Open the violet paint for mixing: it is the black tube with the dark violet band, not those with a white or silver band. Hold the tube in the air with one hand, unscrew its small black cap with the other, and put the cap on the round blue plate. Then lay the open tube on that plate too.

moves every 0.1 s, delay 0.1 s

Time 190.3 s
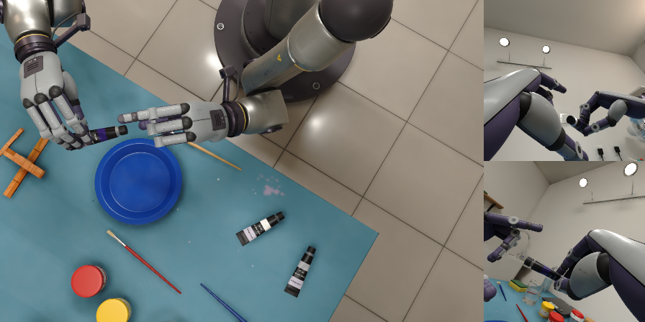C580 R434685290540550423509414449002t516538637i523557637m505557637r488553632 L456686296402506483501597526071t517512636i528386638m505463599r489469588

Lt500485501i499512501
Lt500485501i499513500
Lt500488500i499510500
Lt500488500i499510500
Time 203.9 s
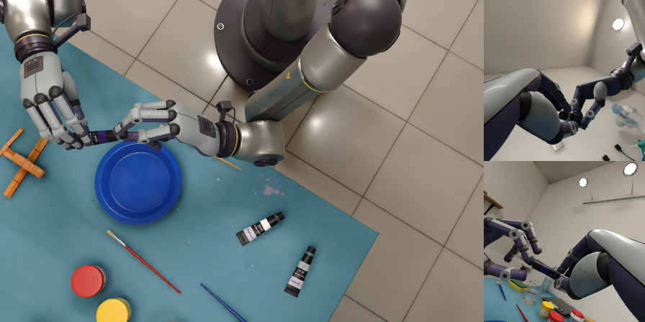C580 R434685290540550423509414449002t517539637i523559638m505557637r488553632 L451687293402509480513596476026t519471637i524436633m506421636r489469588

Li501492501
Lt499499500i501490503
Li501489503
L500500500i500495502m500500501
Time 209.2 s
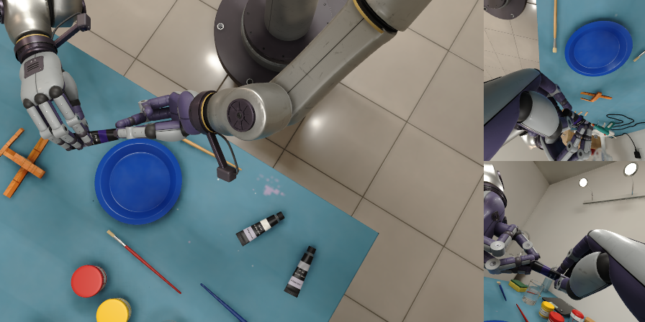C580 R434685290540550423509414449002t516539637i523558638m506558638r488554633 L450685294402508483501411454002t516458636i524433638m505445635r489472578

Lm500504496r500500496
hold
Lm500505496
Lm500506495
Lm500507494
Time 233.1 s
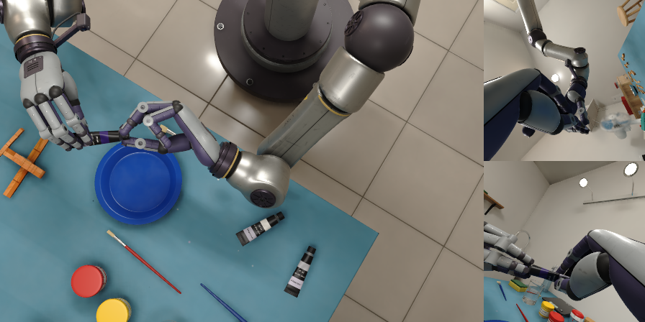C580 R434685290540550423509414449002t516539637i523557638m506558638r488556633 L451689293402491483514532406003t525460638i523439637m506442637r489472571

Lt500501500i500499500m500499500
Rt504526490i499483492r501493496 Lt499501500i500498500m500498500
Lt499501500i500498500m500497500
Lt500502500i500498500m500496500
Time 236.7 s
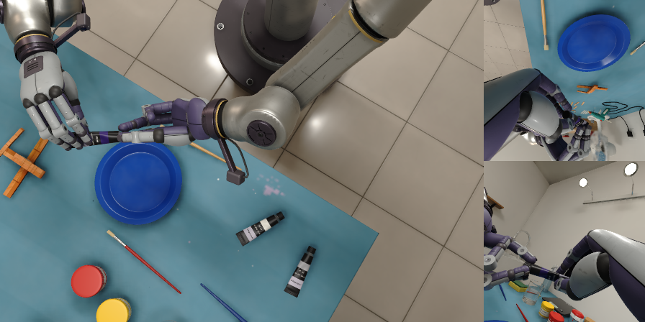C580 R434685290540550423509414449002t516539637i523557638m506557637r488556632 L451689293402491482516411457010t517462637i524434638m505437638r489469588

Lm500505500
Lm500505500
Lt500501500m500500499
Lt501492498i500504499m500502498r500501498
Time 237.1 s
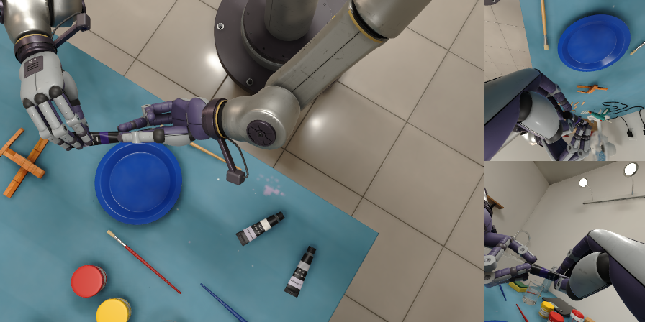C580 R434685290540550423509414449002t516539637i523557638m506557637r488555632 L451689293402491482516411457011t517464636i524433638m505441638r489469588

Lt501487497i499507498m500504497r500502495
hold
Lt501488496i499507498m500505497r500501495
Lt501486495i499509497m500506497r500501495
Lt502484495m500507497r500501495
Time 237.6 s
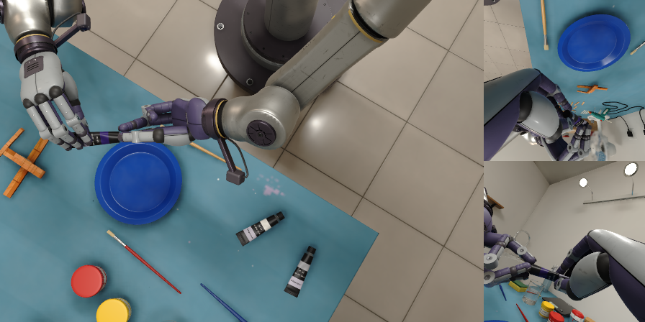C580 R434685290540550423509414449002t516538637i523557638m505557637r488555632 L451689293402491482516411457006t517460636i524434638m506442636r489471582

Lt502484494i499511496m500508496r500501495
Lt502483494r500501495
Lt502482493i499512496m500508496r500501495
Lr500500495
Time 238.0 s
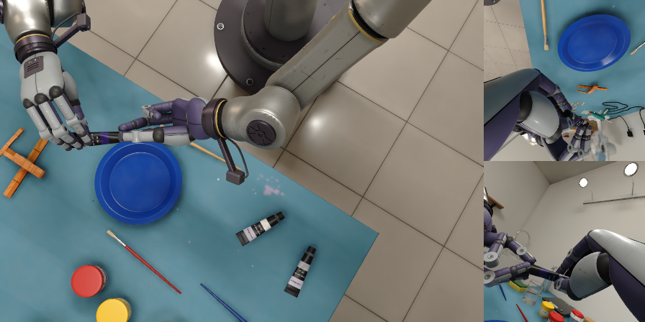C580 R434685290540550423509414449002t516538637i523557638m506557637r488555632 L451689293402491482515411457004t517460636i524434637m505444636r489473576

Lt502481493i499513496m500506497r500500496
Lt506494500m500503499
Lt511483495i499514495m500500501
Lt511482494m500499501
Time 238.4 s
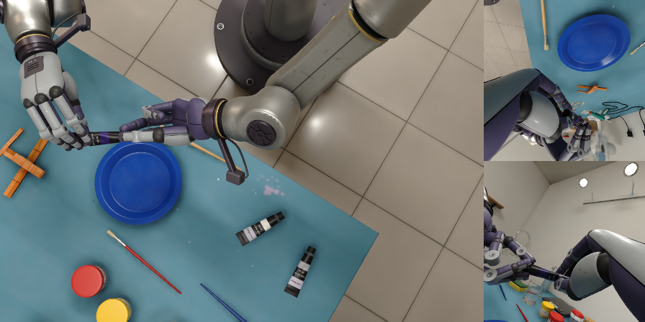C580 R434685290540550423509414449002t516539637i523557638m505557637r488556632 L451689293402491482516411457002t517460636i524434638m506448634r489473571

Lt510481493m500498501
Lt505484494
Lt499488496i499512496m500498501
Lt492492498i499511496
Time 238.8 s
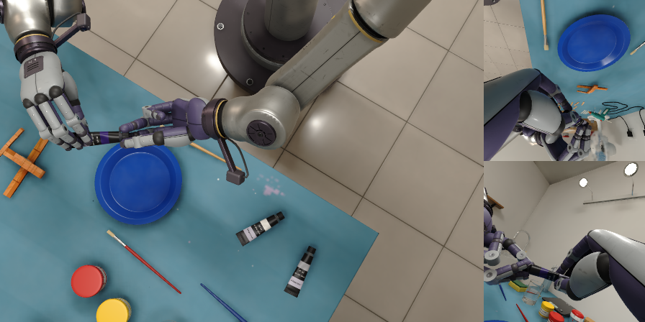C580 R434685290540550423509414449002t516539637i523557638m506557637r488556632 L451689293402491482516411457000t531454635i524436637m506448634r489473571

hold
hold
hold
Lt489491497
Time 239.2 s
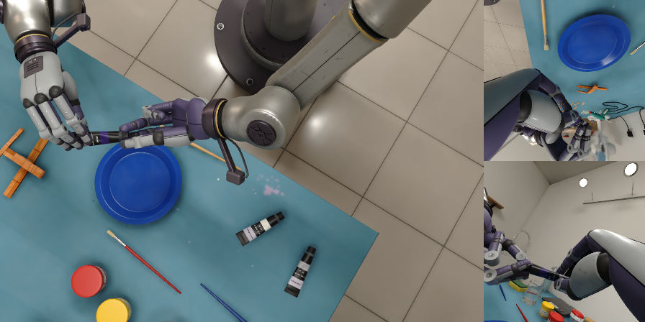C580 R434685290540550423509414449002t516539637i523557638m506557637r488556632 L451689293402491482516411457000t530454636i524436637m505448634r489473571

hold
hold
Lt489491497
hold
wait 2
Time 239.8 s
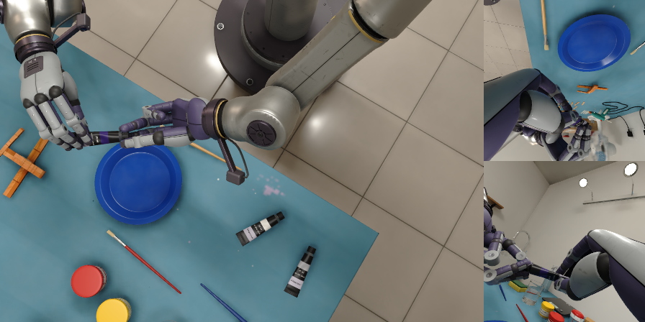C580 R434685290540550423509414449002t516539637i523557638m505557637r488556632 L451689293402491482516411457000t529455636i524436637m506448635r489473571

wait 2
L500500499508501501500
L500500499514501502500
L500500499511501502500
hold
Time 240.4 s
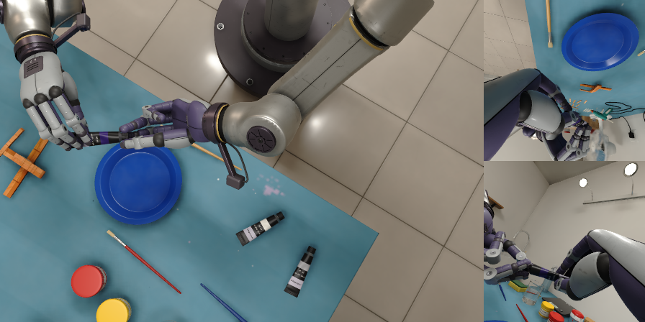C580 R434685290540550423509414449002t516539637i523557638m506557637r488556632 L451689293402492483516416448000t529455636i524436637m505447635r489473571

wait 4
L499500500
hold
hold
hold
L499500499508500501500
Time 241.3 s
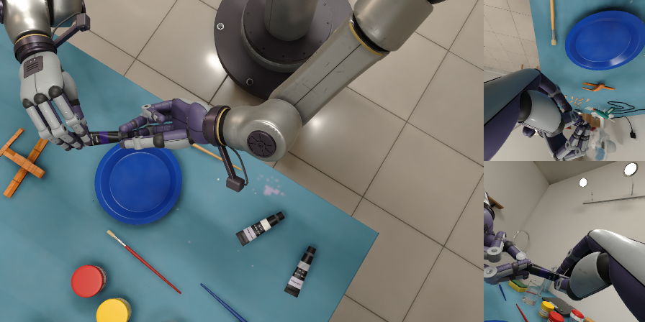C580 R434685290540550423509414449002t516539637i523557638m506557637r488556632 L451688293402491483517418445000t528456636i524436637m505447635r489473571

L499500499514501502500
L500500499511501502500
L500500500
hold
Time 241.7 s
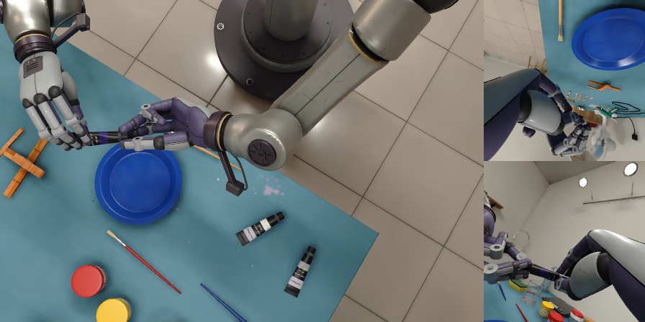C580 R434685290540550423509414449002t516539637i523557638m505557637r488555632 L451688292402492483518427434000t528456636i524436637m505446635r489473571

hold
L499500499508500501500
L499500499515501503500
L500500499511501502500
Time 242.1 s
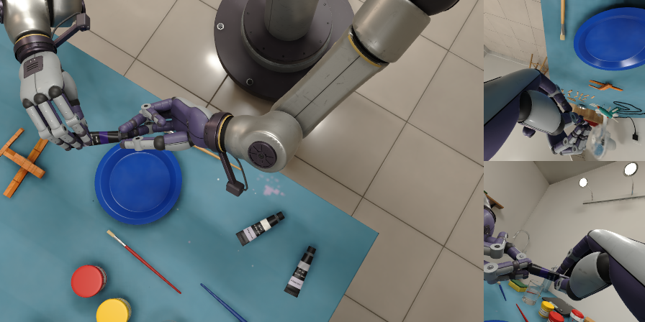C580 R434685290540550423509414449002t516539637i523557638m506557637r488555632 L451688292402492482518433428000t528457637i524436637m505446635r489473571

hold
hold
hold
L499500500508500502500
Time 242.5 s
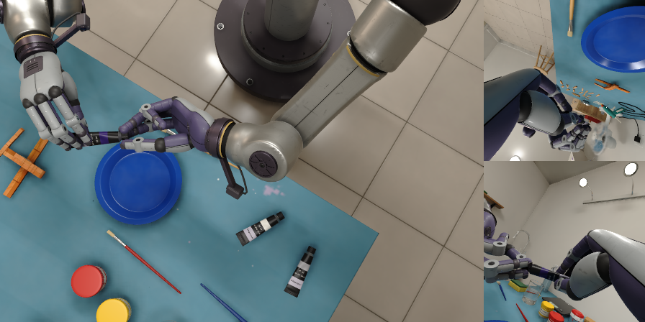C580 R434685290540550423509414449002t516539637i523557638m506557637r488556632 L451688292402492483519437424000t527457637i524436637m505445635r489473571

L499500500515501503500
L499500499511501502500
hold
hold
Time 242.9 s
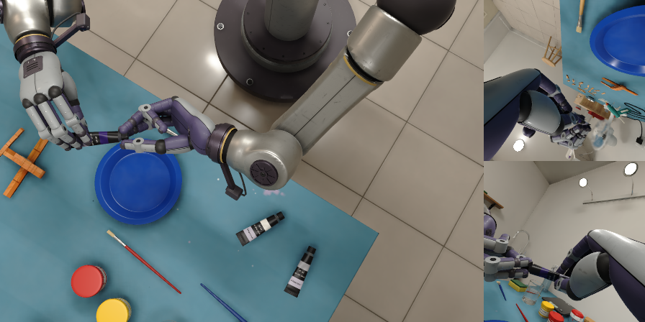C580 R434685290540550423509414449002t516539637i523557638m505557637r488556632 L451688292402491483519449416001t526458637i524436637m505444636r489473571

L499500499508500501500
L500500499515501502500
L500500499512501502500
hold
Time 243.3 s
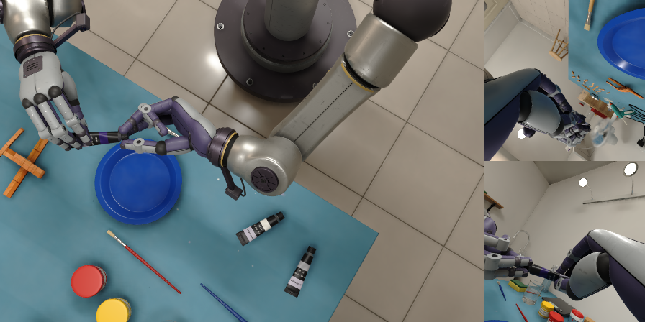C580 R434685290540550423509414449002t516539637i523557638m506557637r488555632 L451688292402492483519462410003t525459637i524436637m506443636r489473571

hold
L499501500508500502500
L499501500514501503500
L499500499511501502500
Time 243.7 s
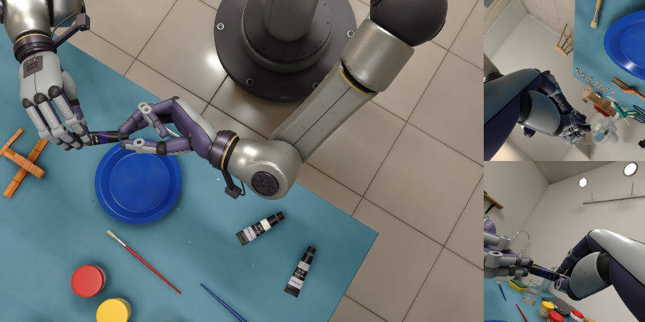C580 R434685290540550423509414449002t516539637i523557638m505557637r488555632 L451688292402491483519472406003t523459637i524436637m505442637r489473571

hold
hold
L499500499508500501500
L499500499515501502500
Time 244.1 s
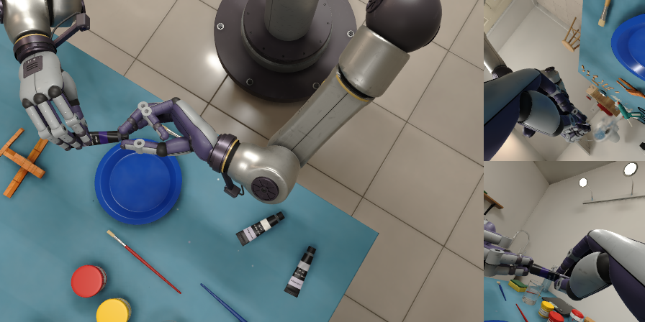C580 R434685290540550423509414449002t516539637i523558638m506557637r488555632 L451688292402491483519480404004t522460637i524436637m505442637r489473571

L499500499511500502500
L499500500504500501500
hold
hold
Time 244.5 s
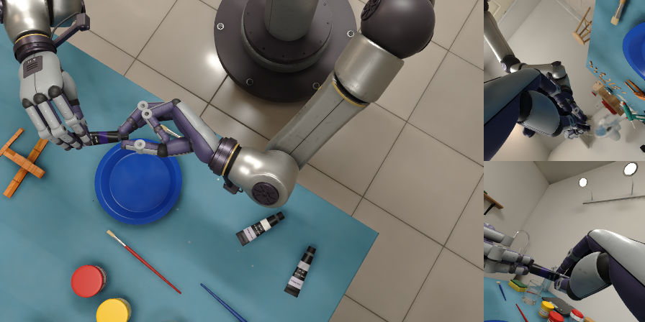C580 R434685290540550423509414449002t516539637i523558638m505557637r488555632 L451688292402491483518490402005t521460637i524436637m506441638r489473571

L499500500508500501500
L499500500515501502500
L499500500511501502500
L499500499504500501500
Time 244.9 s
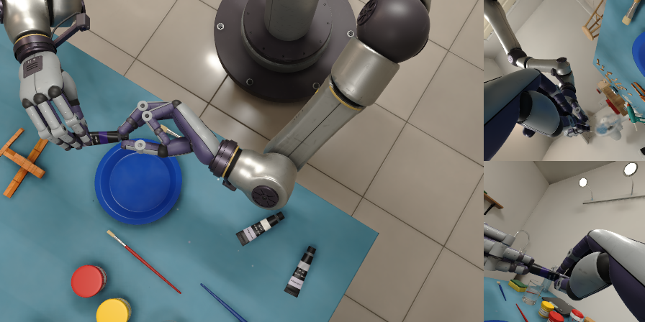C580 R434685290540550423509414449002t516539637i523558638m506557637r488555632 L451688292402492483517503402005t520460637i523437637m505440638r489473571

hold
hold
L499500500508500501500
L499500500514501503500
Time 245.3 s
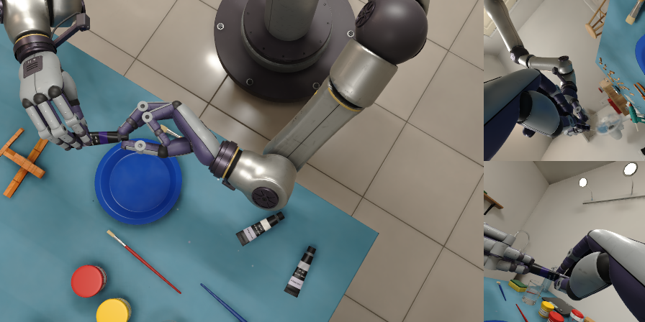C580 R434685290540550423509414449002t517539637i523558638m506557637r488555632 L451688292402492482517508402005t520460637i523437637m506439638r489473571

L499500500511501502500
hold
hold
hold
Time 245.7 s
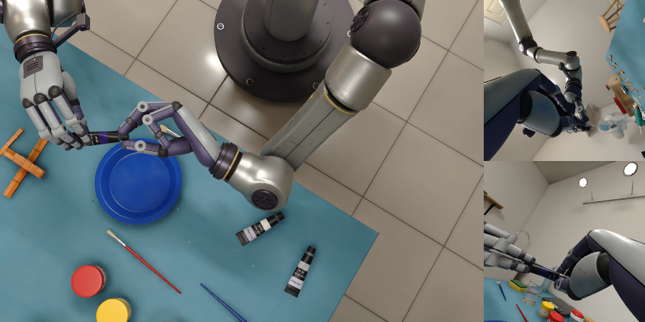C580 R434685290540550423509414449002t517539637i523558638m506557637r488555632 L451688292402491483516518403006t519460637i523438637m505439639r489473571

L499500499508500501500
L499499499515501503500
L499499499511501502500
hold
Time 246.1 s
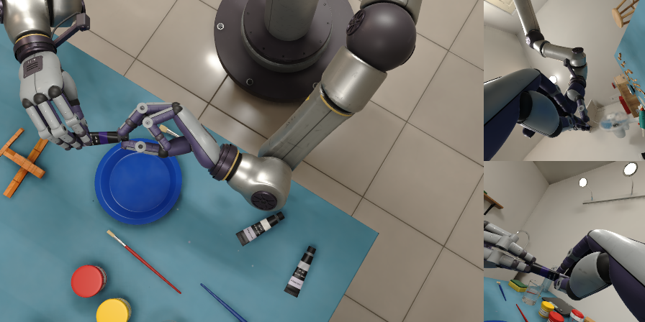C580 R434685290540550423509414449002t517539637i523558638m506557637r488555632 L451688292402492483514531406006t517461637i523438637m506438639r489473571

L499500500501500500500
L499500500
Lt502489497i499506498m500505498
Lt501496499i500502499m500502499
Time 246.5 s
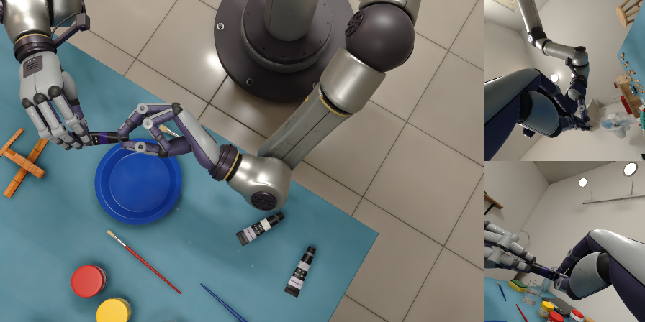C580 R434685290540550423509414449002t517539637i523558638m505557637r488554632 L451688292402492483514532406006t517461638i523438637m505438639r489473571

Lt500501500i500499500m500499500
Lt500501500i500498500m500498500
Lt500501500i500498500m500498500
Lt500502500i500498500m500498500
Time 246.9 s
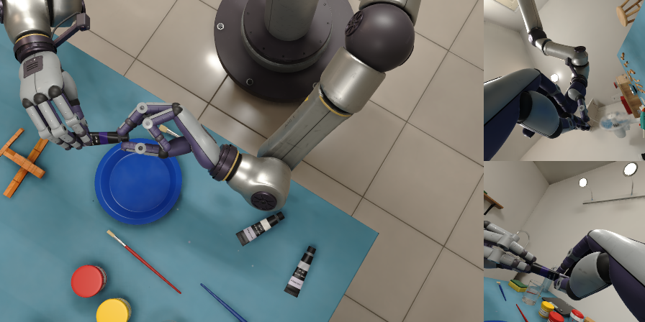C580 R434685290540550423509414449002t517539637i523558638m506557637r488555632 L451688292402492483514532406010t517463638i524436637m505436639r489473571

Lt500506499i501494500m500493499r500500503
Lt500510499i501487501m500488499r500499509
Lt500513499i502481501m500485499r500499510
Lt499515500i502481501m500484500r500498510
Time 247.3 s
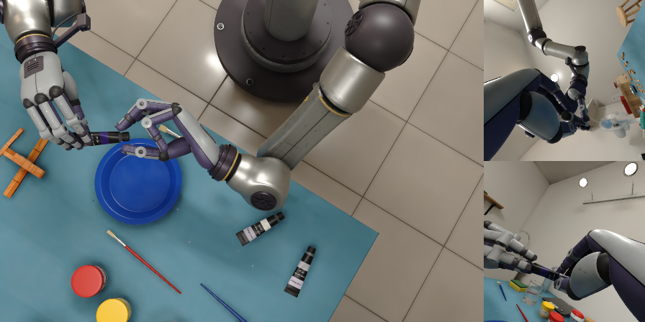C580 R434685290540550423509414449002t517539637i523558638m505557637r488555632 L451688292402492482514532406032t517472637i525423638m505424638r489472579

Lt499516500i502482500m500484500r500498508
Lt500517500i502483500m500483500r500498506
Lt500518500i502483500m500483500
Lt500518500i502483500m500483500r500499502
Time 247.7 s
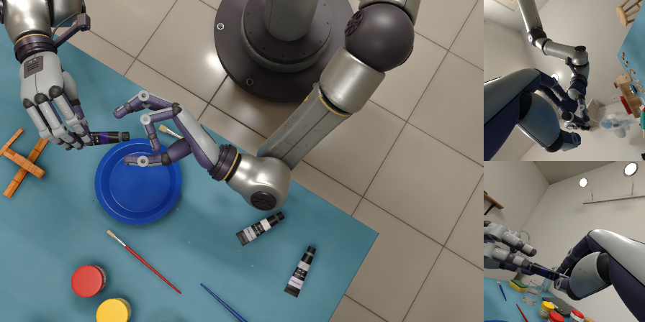C580 R434685290540550423509414449002t517539637i523558638m505557637r488555632 L451688292402492482514532406074t516493637i527400638m505403638r489470587

Lt500513500i501489500m500488500
Li500496500
Li500501500
hold
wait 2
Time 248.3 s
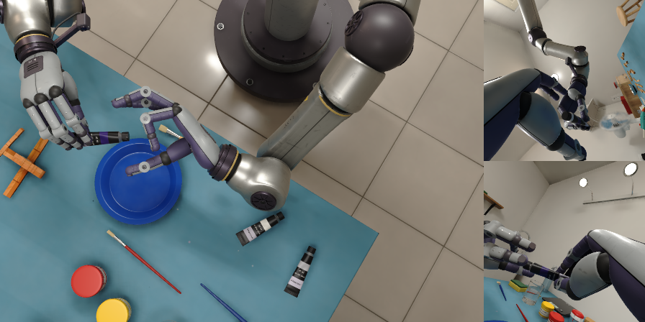C580 R434685290540550423509414449002t517539637i523558638m506557637r488555632 L451688292402492483514532406098t516506637i528391638m506392638r489469588

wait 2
L502500501
L513501503
Rt502526490i498481492m500497499r501498499 L524502504501499499500
L524499502504498494500
L516496501506497489500
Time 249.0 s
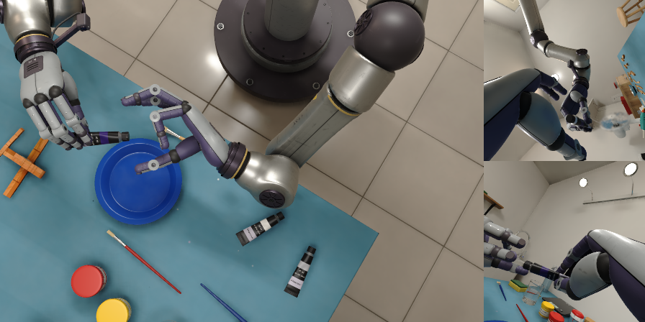C580 R434685290540550423509414449002t517539637i523558638m506557638r488555632 L458689293402494481516533407098t516506637i528391638m505392638r489469588

L510495500508495486500
L507495498509494485500
L505493498509494484500
L505493498509494484500
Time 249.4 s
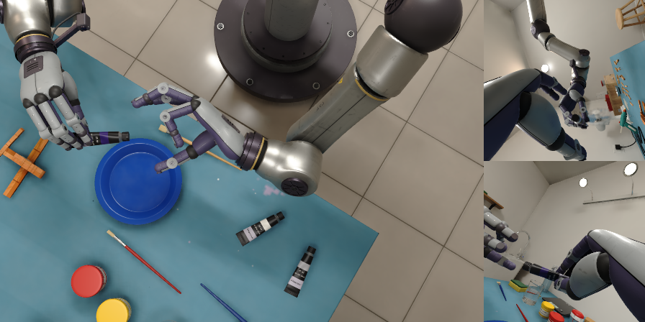C580 R434685290540550423509414449002t517539637i523558638m506557638r488555632 L462688292405516474530539413098t516506637i528391638m505392638r489469588

L505493498509494484500
L505494498509494484500
L504493498509495484500
L504494497510495484500
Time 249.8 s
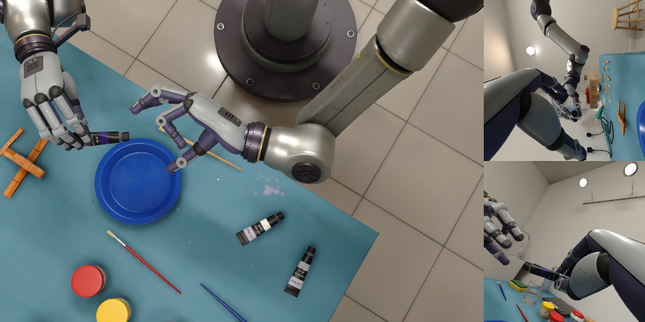C580 R434685290540550423509414449002t517539637i523558638m505557638r488555632 L465686291414542470547541422098t516506637i528391638m505392638r489469588

L504494497509494484500
L503494498509494484500
L501495497509494484500
L499496496509494484500
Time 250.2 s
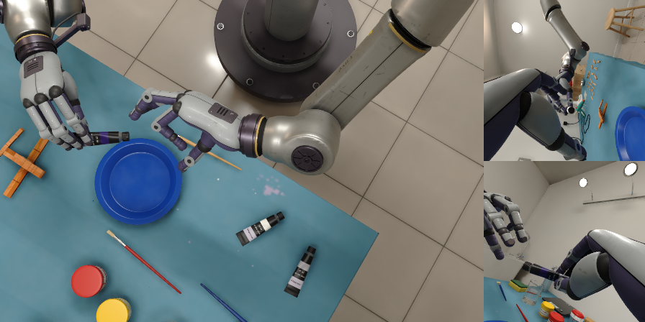C580 R434685290540550423509414449002t517539637i523558638m506557638r488555632 L467684290430565471563538432098t516506637i528391638m505392638r489469588

L498496496509494484500
L498496496510494484500
L498496496510494484500
L497496496510494484500
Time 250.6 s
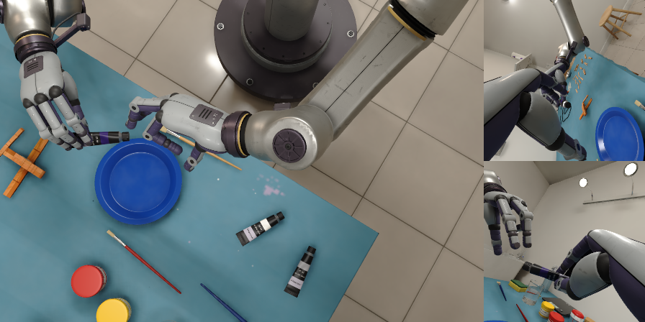C580 R434685290540550423509414449002t517539637i523558638m505557638r488555632 L467684288450583476577529443098t516506637i528391638m506392638r489469588

L497497496510494484500
L497498495510494484500
L497498495509494484500
L498498496509494485500
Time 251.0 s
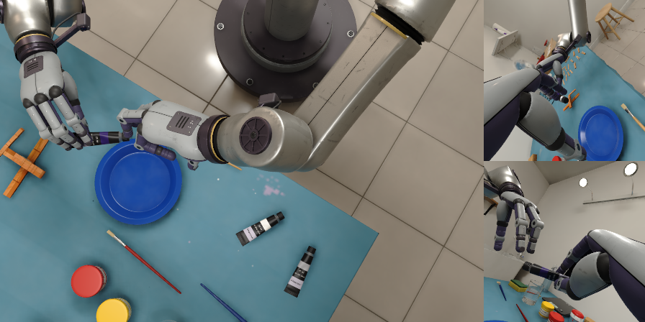C580 R434685290540550423509414449002t517539637i523558638m506557638r488555632 L466683287473595485587517453098t516506637i528391638m505392638r489469588

L498498496508495487500
L499499496507495489500
L499499498504497493500
hold
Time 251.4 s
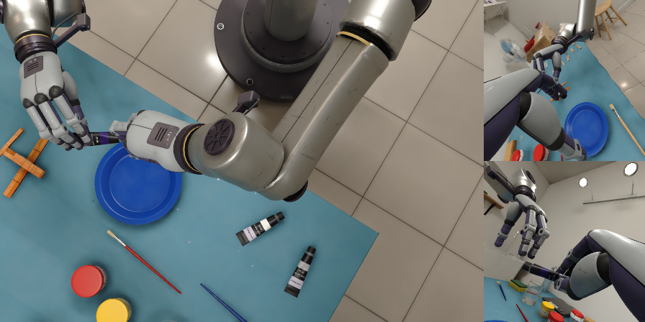C580 R434685290540550423509414449002t517539637i523558638m506557638r488555632 L467682286492599494592505461098t516506637i528391638m506392638r489469588

hold
L500500500
hold
hold
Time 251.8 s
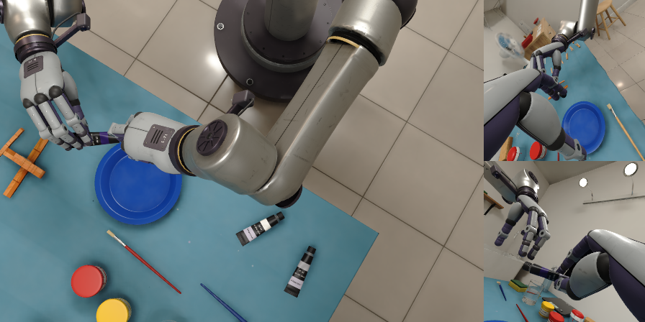C580 R434685290540550423509414449002t517539637i523558638m505557638r488555632 L467682286493600494592504461098t516506637i528391638m505392638r489469588

hold
Li501488497
hold
Li501488496
Li501491496
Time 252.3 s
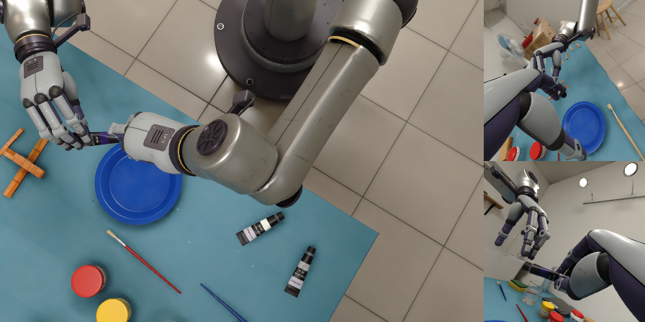C580 R434685290540550423509414449002t517539637i523558638m505557638r488555632 L467682286493600494592504461103t516506637i529380635m505392638r489469588

hold
Li501494497
Li500496498
hold
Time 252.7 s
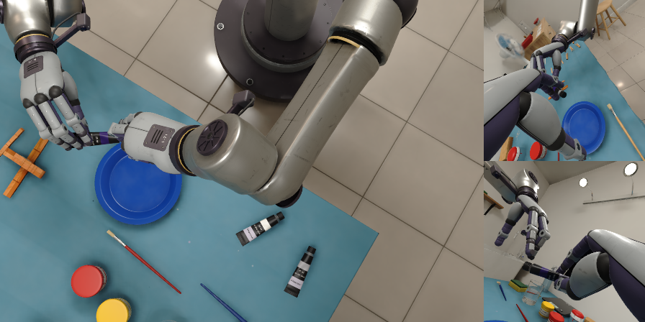C580 R434685290540550423509414449002t517539637i523558638m506557638r488555632 L467682286493600494592505461105t516505637i530372632m505392638r489469588

hold
L497506500
L495512500
L496513500
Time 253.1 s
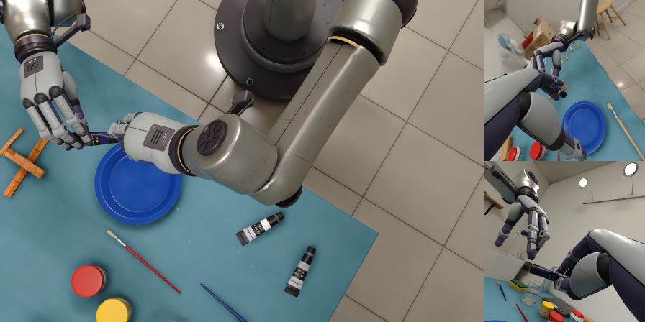C580 R434685290540550423509414449002t517539637i523558638m505557638r488555632 L466684286493600494592504461105t516506637i530370631m505392638r489469588

L498510499
L499510499
L499509500
L499507500
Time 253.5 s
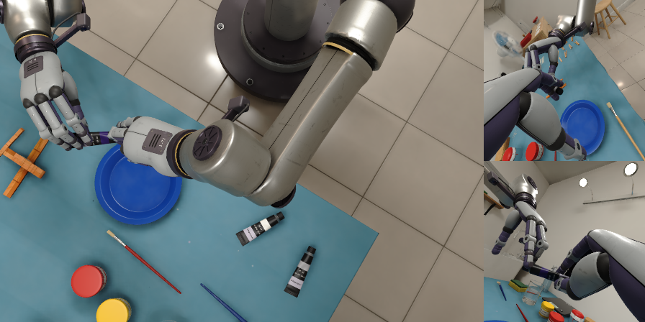C580 R434685290540550423509414449002t516539637i523558638m505557638r488556632 L465689285493600494592504461105t516505637i530370631m505392638r489469588

L500505500
Rt503526490m500496498
L500501500i500499500
Li500498499
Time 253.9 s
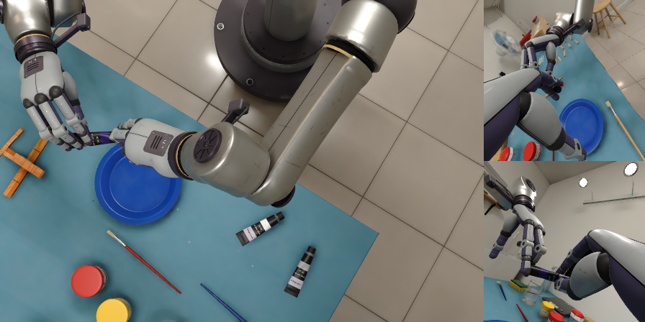C580 R434685290540550423509414449002t516539637i523557638m505557638r488556633 L465690285493600494592505461105t516505637i530370630m505392638r489469588

Li500497498
Li500497498
Li500501500
Li499509505m500492500
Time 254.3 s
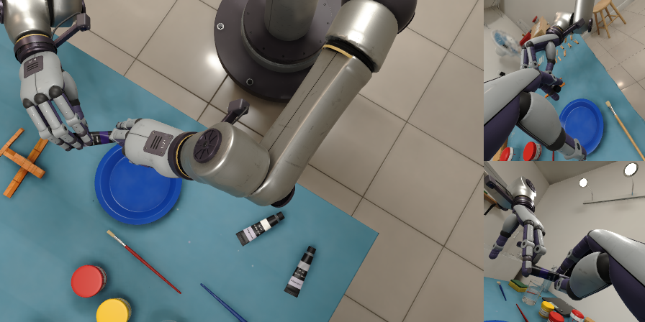C580 R434685290540550423509414449002t516539637i523557638m505557638r488556633 L465690285493600494592505461105t516505637i530367629m505392638r489469588

Li499507504m500489499
Lm500488498
Li499507504m500488498
Li499508504m500488498
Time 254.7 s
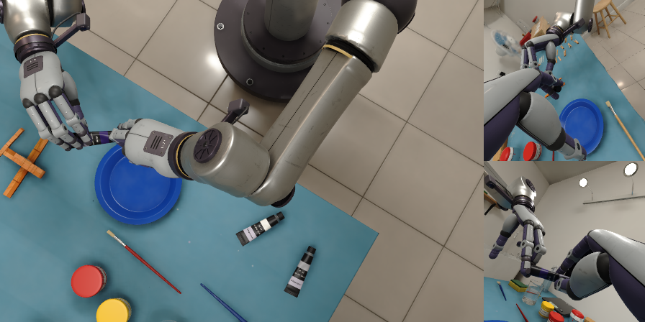C580 R434685290540550423509414449002t516539637i523557638m506557638r488556633 L465690285493600494592505461105t516505637i530370630m505387638r489469588

Lm500488498
hold
Lm500488498
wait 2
L501501502500495501500
L503501505501490501500
L504501507501487500500
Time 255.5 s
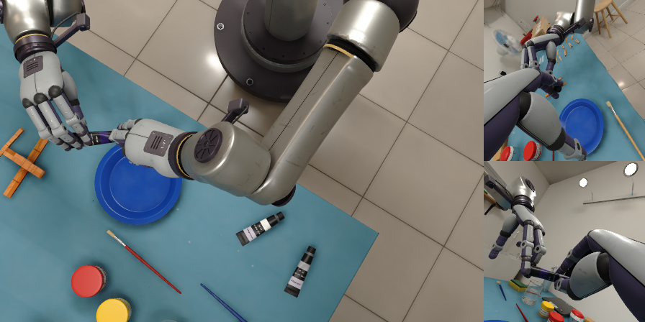C580 R434685290540550423509414449002t516538637i523557638m505557638r488556633 L465691286492600494594506466105t516505637i530370631m506386639r489469588

L503502506500488500500m500491497
L503501504500493501500m500492497
Lm500494497
Lm500496498
